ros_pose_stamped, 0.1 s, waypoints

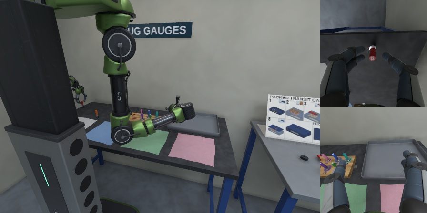R 457 -398 181, 93 7 -37, 8 -100 0, 126, tips 0 -75 146, 12 74 147, -12 74 147. L 652 593 60, 0 0 -100, 99 -12 0, 40, tips 0 29 145, 12 -28 146, -12 -28 147. Base. Camera -465 -545 577, 89 26 -38, 28 -96 1
right_pose: {position: {x: 0.4567, y: -0.3982, z: 0.1805}, orientation: {x: -0.826, y: -0.033, z: -0.562, w: 0.021}}
right_gripper: {position: 0.1261}
right_thumb: {thumb_x: 0.0000, thumb_y: -0.0749, thumb_z: 0.1456}
right_index: {index_x: 0.0115, index_y: 0.0737, index_z: 0.1467}
right_middle: {middle_x: -0.0115, middle_y: 0.0737, middle_z: 0.1467}
left_pose: {position: {x: 0.6522, y: 0.5925, z: 0.0596}, orientation: {x: 0.748, y: 0.663, z: 0.000, w: 0.001}}
left_gripper: {position: 0.0400}
left_thumb: {thumb_x: 0.0000, thumb_y: 0.0292, thumb_z: 0.1453}
left_index: {index_x: 0.0115, index_y: -0.0279, index_z: 0.1465}
left_middle: {middle_x: -0.0115, middle_y: -0.0280, middle_z: 0.1467}
base: {forward: 0.0000, left: 0.0000, turn_left: 0.000}

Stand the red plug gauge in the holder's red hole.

right_pose: {position: {x: 0.4567, y: -0.3988, z: 0.1803}, orientation: {x: -0.829, y: -0.032, z: -0.557, w: 0.023}}
right_index: {index_x: 0.0115, index_y: 0.0736, index_z: 0.1468}
left_pose: {position: {x: 0.6522, y: 0.5915, z: 0.0601}, orientation: {x: 0.748, y: 0.663, z: -0.001, w: 0.001}}
left_gripper: {position: 0.0406}
left_thumb: {thumb_x: 0.0000, thumb_y: 0.0293, thumb_z: 0.1452}
left_index: {index_x: 0.0115, index_y: -0.0285, index_z: 0.1464}
left_middle: {middle_x: -0.0115, middle_y: -0.0288, middle_z: 0.1466}
base: {forward: -0.0005, left: 0.0004, turn_left: 0.000}
